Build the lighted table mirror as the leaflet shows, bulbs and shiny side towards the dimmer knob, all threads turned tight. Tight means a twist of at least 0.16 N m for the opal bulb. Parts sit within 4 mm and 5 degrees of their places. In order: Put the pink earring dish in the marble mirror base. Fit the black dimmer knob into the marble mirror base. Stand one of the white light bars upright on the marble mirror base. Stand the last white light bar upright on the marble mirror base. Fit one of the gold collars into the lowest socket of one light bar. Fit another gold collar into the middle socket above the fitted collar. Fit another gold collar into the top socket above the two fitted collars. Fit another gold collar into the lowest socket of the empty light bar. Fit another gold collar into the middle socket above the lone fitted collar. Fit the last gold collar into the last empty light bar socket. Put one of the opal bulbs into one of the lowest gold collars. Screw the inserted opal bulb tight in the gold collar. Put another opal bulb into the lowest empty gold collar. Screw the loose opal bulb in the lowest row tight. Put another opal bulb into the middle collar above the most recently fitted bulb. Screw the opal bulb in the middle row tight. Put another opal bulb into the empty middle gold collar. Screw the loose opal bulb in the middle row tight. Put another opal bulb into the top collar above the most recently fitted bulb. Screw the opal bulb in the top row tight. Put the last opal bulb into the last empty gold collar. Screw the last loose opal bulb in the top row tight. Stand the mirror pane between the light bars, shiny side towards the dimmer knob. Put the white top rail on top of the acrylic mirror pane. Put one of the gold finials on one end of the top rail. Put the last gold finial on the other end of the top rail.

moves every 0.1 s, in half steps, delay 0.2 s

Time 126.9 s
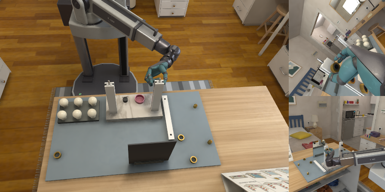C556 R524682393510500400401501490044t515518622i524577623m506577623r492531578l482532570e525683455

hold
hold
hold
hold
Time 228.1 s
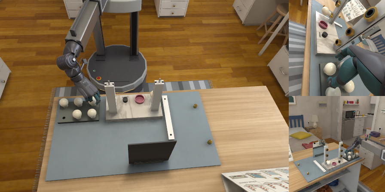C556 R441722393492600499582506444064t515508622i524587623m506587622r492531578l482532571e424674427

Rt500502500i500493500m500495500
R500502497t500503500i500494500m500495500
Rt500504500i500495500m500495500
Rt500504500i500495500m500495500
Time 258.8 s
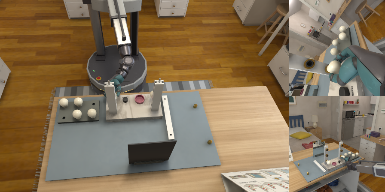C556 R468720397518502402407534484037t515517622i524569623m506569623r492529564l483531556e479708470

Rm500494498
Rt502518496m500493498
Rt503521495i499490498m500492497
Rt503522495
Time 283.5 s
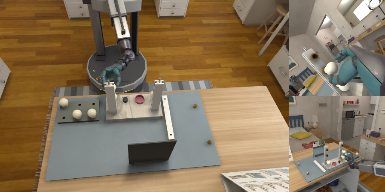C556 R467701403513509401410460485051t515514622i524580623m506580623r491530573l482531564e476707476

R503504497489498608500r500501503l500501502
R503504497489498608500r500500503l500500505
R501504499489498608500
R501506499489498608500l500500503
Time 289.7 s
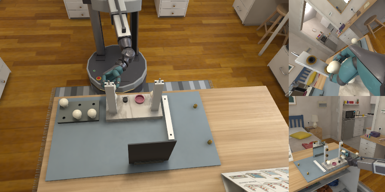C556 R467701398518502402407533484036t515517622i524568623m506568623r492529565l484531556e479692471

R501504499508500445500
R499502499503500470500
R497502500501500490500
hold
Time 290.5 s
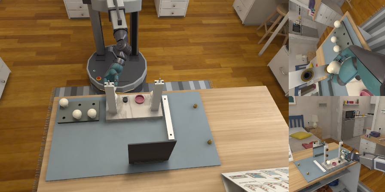C556 R468701398518499402430570486036t514517622i524568623m506568623r492529565l484531556e475684471

Rt500499500i500501500m500501500r500500499l500500499
R499502499500500503500r499500500l499500500
R499502501498500520500t500499500r499500500l500500501
R497502506497500541500t500499500i499500500m500500499r501500500l500500501
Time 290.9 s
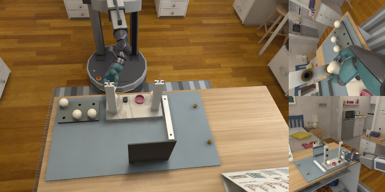C556 R468701398518499402429569486040t514515622i524570623m506570623r492529565l483531556e475684471

R496502510495500569500t500498500i500501500m500501500r501500500
R496502513492500589500t500495500i500506500m500505499r500500502l500500502
R498500514490500601500t500496500i500509500m500510500r499500505l500500505
R499500513489500605500t501499500m500508500r499502509l500500507
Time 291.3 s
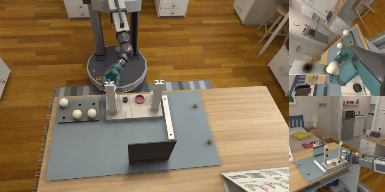C556 R467701401518504402406529484045t514513622i524573623m506573623r493529565l483531557e479692474

R500500508487500606500t501503500l500500509
R501500501489500608500t501504500r500502506l499501505
R503502497489498608500t500503500r500501503l499501504
R500504497489498608500r500501503
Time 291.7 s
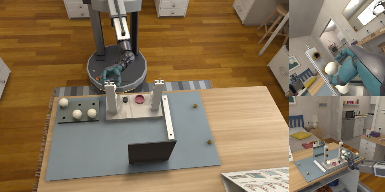C556 R467700403512509401414450485052t515513622i523580623m506580623r492530575l483531566e477707475

R500504497489500608500m501500500l500501504
R501504499489500608500l500500504
R501506499489498608500
R500506497490498606500
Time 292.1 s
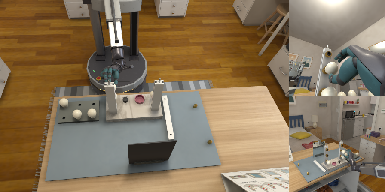C556 R468700403505508400477403491050t515515622i523580623m506580623r492531578l482532569e464717474

R500506497490498606500
R499508499489498608500
R497508497490498609500
R497508497491498608500
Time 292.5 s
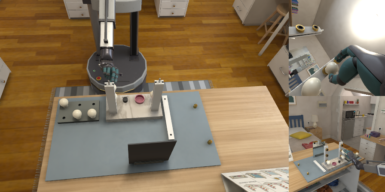C556 R469701403502502400555416499050t515515622i523580623m507580623r492532578l482532571e449714472

R496506499491500608500
R496508496491500608500
R496506490491498608500
R497506483491498608500
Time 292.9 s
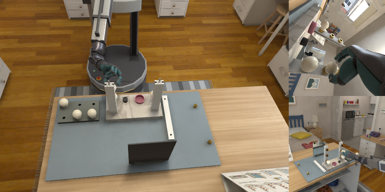C556 R469701403502496400598482503050t515515622i523580623m507580623r492532578l482532571e441700472

R498506482491500605500
R497506483493500595500
R497504486493500577500
R497504489497500555500
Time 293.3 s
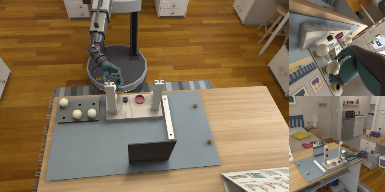C556 R468701400508492401582557501050t515515622i523580623m507580623r492532578l482532571e444685469

R498504493499500530500
hold
hold
R501504499500502500500t500501500i500498500m500498500
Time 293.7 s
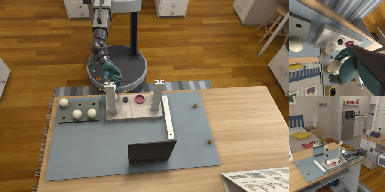C556 R468701398510492401565576500050t515515622i523580623m507580623r492532578l482532571e448681469

R501504499500504500500t500504500i500495500m500494500
R500506500501504499500
R500504500i500495500m500494500
Rt500498500i500495500m500494500
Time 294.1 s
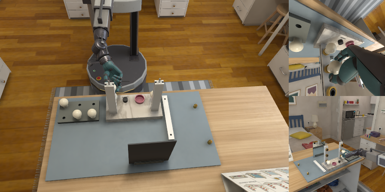C556 R468701398508492401565576499044t515517622i523576623m507576623r492532578l482532571e449681469

Ri500495500m500494500
Ri500495500m500499500
Ri500495500
Rt500510498i500497499m499495498r500499499l501500499
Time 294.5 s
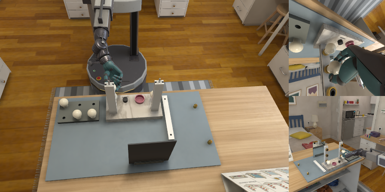C556 R469702398507492401565576499041t515515622i523571623m507571624r492532578l482532571e449681469

R499504499500500497500t501518497i499493499m499490497r500499496l501499497
R500502497502500480500t501518496i499492498l502499496
R501502499505500457500i499491498m500490497r500499496l502499496
R501502499505500431500r500499496l502500496
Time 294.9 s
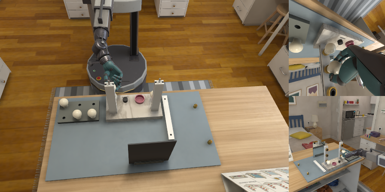C556 R469701398507492401570572499038t515517622i524570623m506570623r492531575l482531568e448682469

R500502497506500412500t502519496r500499496l501499496
R500502497507500399500t503521496i499491499m500490497r500499496l501499496
R500500497507500394500t504524494i499490498m499489496r500499496l501499496
R500500497507500391500t504525494m499488496r500499496
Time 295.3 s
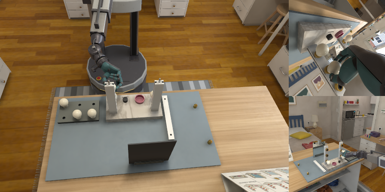C556 R469701398502495400598519501037t514517622i524569623m506569623r492529571l483530563e442693468

R498500496507500391500r500499496l501500498
R497500497507500391500i498490498r500499496
R497502497507500391500
R497502497509500392500r499500497l500501499
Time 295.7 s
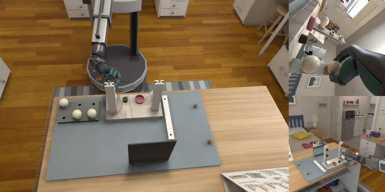C556 R469701398500500400581441500037t514517622i524568623m506569623r492528568l484530559e444708468

R497502497509500392500
R497504497509500392500
R497504497509500392500t504524494i499488498r500500497l500501499
R496504496510502391500
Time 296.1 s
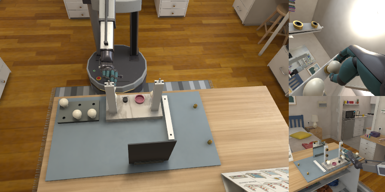C556 R468700398504506400513401494037t514518622i524569623m506569623r492528566l483530557e457717469

R496504496510502391500
R497506497510502391500
R497506497510502394500
R500506497511502392500
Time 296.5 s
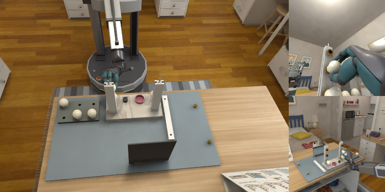C556 R468700398510508401437423487037t515518622i524569623m506569623r492528564l483531556e472714470

R500508497510502391500
R499508499510502391500
R497506497510500394500
R497506497511500398500
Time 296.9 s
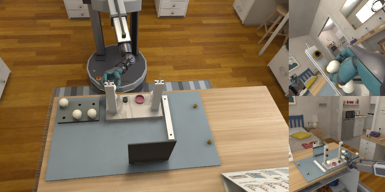C556 R468701398516505401401494484037t516517622i524569623m506569623r492528564l483531556e480700471

R499506499512500403500
R501506499509500421500
R500504497507500443500
R499504499503500470500
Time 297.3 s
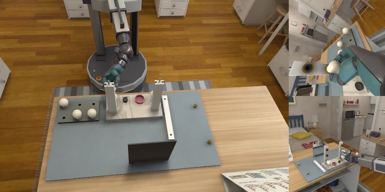C556 R468701398518500402421560485036t515517622i524569623m506569623r492528564l483531556e477686471

R497504500503500491500
Rt503520495i498490497m500490496r500501499
Rt503523494i498489497m500489496
R499502499t502517496i498492498m500491497
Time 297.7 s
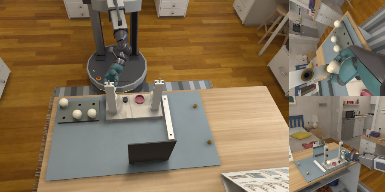C556 R468701398518499402430570487037t515517622i524569623m506569623r492528564l483531556e475684471

hold
hold
R496502499
hold
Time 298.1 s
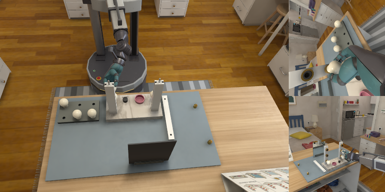C556 R468701398518499402430570487037t515517622i523569623m506569623r492529564l483531556e475684471

Rt503520496i499490499m500490497
Rt503522495i499489498m500489496
Rt503524494i499488498m500488496
Ri498487497
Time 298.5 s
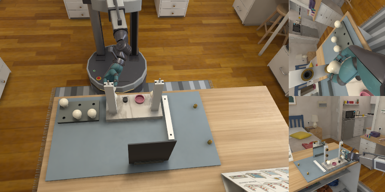C556 R468701398518499402430570487037t515518622i523569623m506569623r492529564l483531556e475684471

Rt501512498i499494499m500494498
Rt500499500i500501500m500501500r500499500
Rr500499500
Ri500501500m500501500r500501500
R499502499499500510500t501500500r500501500
R497502503497500530500t500499500i500501500m500501500
R497502509496500554500t500495500i500505500m500505500
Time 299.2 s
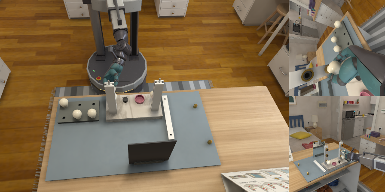C556 R468701398518499402429569487041t514516622i523571623m506571623r492529564l483531556e475684471

R497502511494500579500t500495500i500511500m500510499r499500506l500500502
R496500513491500596500t500497500i500508500m500508499r499501506l500500508
R498500514490500604500t500501500i500504500m500504500l499501511
R500500511489500608500t500503500r500502508l500501510
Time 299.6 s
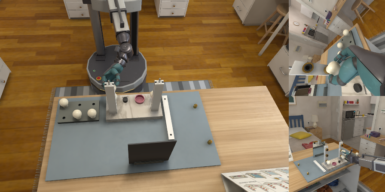C556 R467701400518504402405529484053t515511622i523579623m506579623r492529567l483531558e479694474

R502500504489500608500t500504500i500499500l500501506
R501502499489500608500l500501504
R503504497489498608500r499500502
R500504497489498605500l500501502
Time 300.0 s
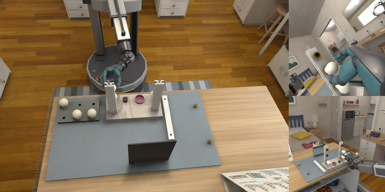C556 R467700402512509401415450485052t515514622i523580623m506581623r492531576l482532568e476709475

R500504497489498605500
R501506499489498608500
R501506499490498609500
R500506497490498609500
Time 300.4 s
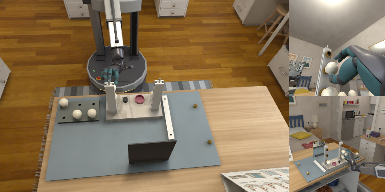C556 R468700402506508400477403491050t515515622i524580623m506581623r491531578l482532570e462717473

R500506497490498606500
R499506499490498606500
R497506497490498609500
R497508497491500608500
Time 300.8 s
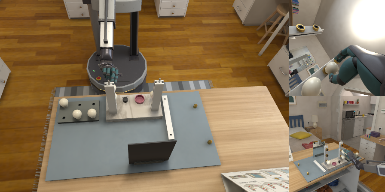C556 R469700402501503400555416498050t515515622i524580623m506581623r491531578l481532570e447712472

R497508497491500608500
R496506493491498608500
R495506487491498608500
R497506483491500605500
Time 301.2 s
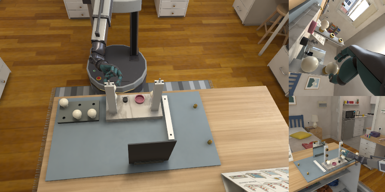C556 R469701402502496400598482503050t515515622i524580623m506581623r491531578l481533570e440698471

R498506482493500601500
R497504483494500588500
R495504487496500568500
R500504492498500542500
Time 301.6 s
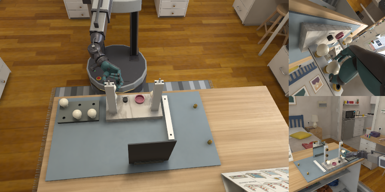C556 R468701399507492401582557501050t515515622i524580623m506581623r491531578l481533570e445684469

R500502494499500518500
hold
R499504499
hold
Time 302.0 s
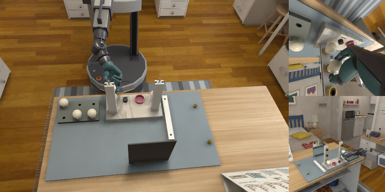C556 R468701398509491401564577499050t515515622i524580623m506581623r491531578l481533570e448681468

hold
hold
R500506497
hold
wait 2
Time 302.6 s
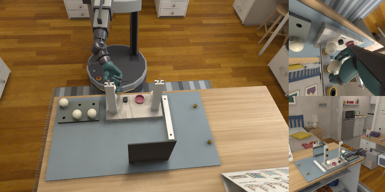C556 R468701398509492401564576500050t515515622i524580623m506581623r491531578l481533570e448681468

Rt500499500i500503500m500499500
R500504500501502499500t500502500i500500499m500495500
Rt500504500i500499500m500494500
Ri500497500m500494500
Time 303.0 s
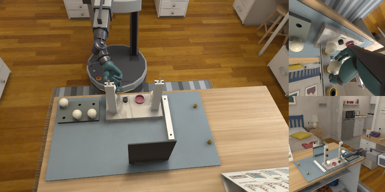C556 R468702398509492401565576500050t515515622i524581623m506579623r491531578l481533570e448681468

Rt500499500i500495500m500494500
R499504499500502500500m500494500
Ri500496500m500494500
R500504497500500500500i500495500m500499500
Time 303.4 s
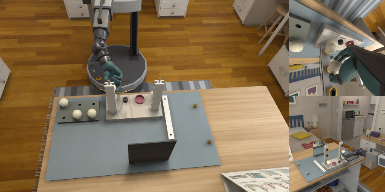C556 R468702398508492401565576499044t515515622i523576623m506572623r491531578l481533570e449681469

Ri500495500m500500499
Ri500495500
R499504499500500497500i500495500
R499502499501500479500i500495500
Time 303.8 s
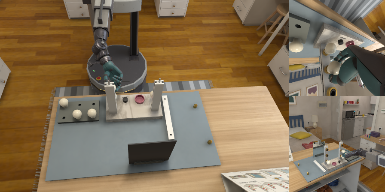C556 R468702398508492401565576499042t515514622i523571623m506571623r491531578l481533570e449682469

R500502497505500457500t501510498i500497499m500496499l501500500
R501502499507500432500t502522495i499491498m500490497r501499496l501499497
R501500499508500411500t503531491i498486496m500486495l502499496
R500500497507500399500t504533490i498484496m500485494r500499496
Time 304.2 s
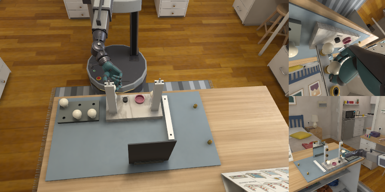C556 R469702398505493400585553501038t515517622i524569623m506570623r491531578l482532569e445686468

R500500497507500394500t504533489i498484496m499484494r500499496l502500496
R500500497507500391500t504534489i498483496m499483494r500499496l501499496
R499500499507500391500r500499496l501499496
R497500497509500392500t505534489r500499496l501499496
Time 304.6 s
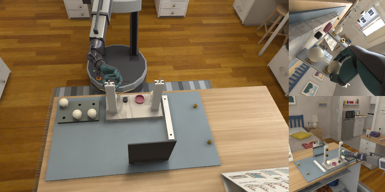C556 R469701398501497400597478501036t514518622i524568623m506569622r492530573l483531564e441701467

R497500497509500392500r500499496l501500496
R497502497509500392500r500499496
R497502497509500392500r500499496l500500498
R497502497510500391500
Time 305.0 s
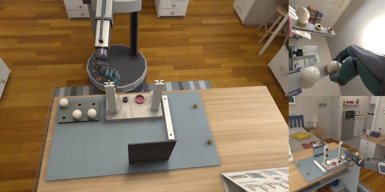C556 R468701398502504400551414497036t514518622i525568623m506569623r492528568l484530559e450714468

R497504497510502391500t506534488r500500497l500501499
R497506497509502392500
R496506496509502392500
R497506494510502391500r500501498
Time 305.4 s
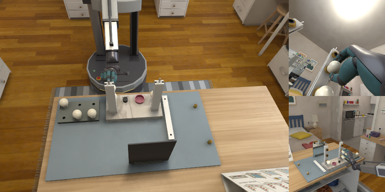C556 R468700398507508401473404490036t515518622i525568623m506569623r492528566l483531557e465717469

R498506496511502392500
R499506499511502392500
R499508499511502389500
R497508497511502392500
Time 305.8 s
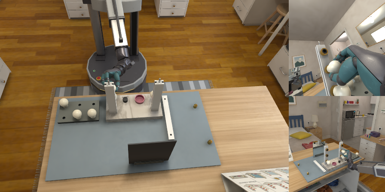C556 R468701397513508401412455485036t516518622i525568623m506569623r492529565l483531557e477708470

R498506496511502395500
R500506497511502395500
R499506499510502402500
R499506499508500422500
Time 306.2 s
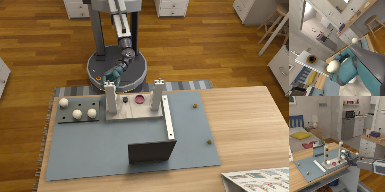C556 R468701397518503402407533484036t516518622i525568623m506569623r492529565l483531557e479692470

R499506499507500443500
R499506499505500469500
hold
hold
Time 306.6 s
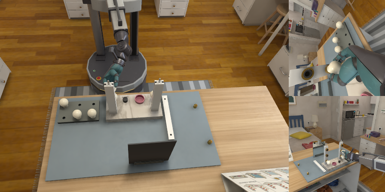C556 R468701397518499402430570486035t512518622i525567623m507569623r492529565l483531557e475684470

Rt510534488i496484495m499482492r500500498
Rt508528492i497487496m499485494
Rt503511498i499495499m499494498r500500499
Rt499500500i501500500m500501500r500500501
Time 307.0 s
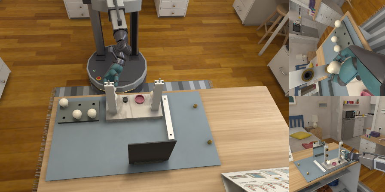C556 R468701397518499402430570486036t512518622i525567623m507569623r492529564l483531556e475684470

Rt500499500i500501500
R499504499i500501500m500501500
Rt500500499i500501500m500501500r500500499
Rt500498499i500503500m500503500r500500499
